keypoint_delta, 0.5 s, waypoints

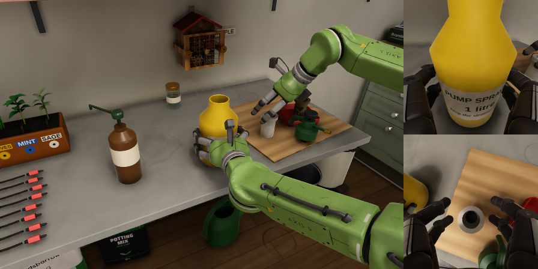R 192 387 706, -42 85 33, 63 0 78, 67, tips 18 -41 147, 18 41 146, -18 41 147, -18 -41 147. L 41 406 599, -19 20 96, 98 0 20, 91, tips 18 55 147, 18 -52 147, -18 -52 147, -18 54 147. Base. Camera 479, 0 56 83, 100 0 0

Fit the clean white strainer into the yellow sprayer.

R501500500515500519484499480t500514500i500486500m500487500r500513500 L500501499486499498515499504t500467497i501555486m501555486r501440485 B500500500
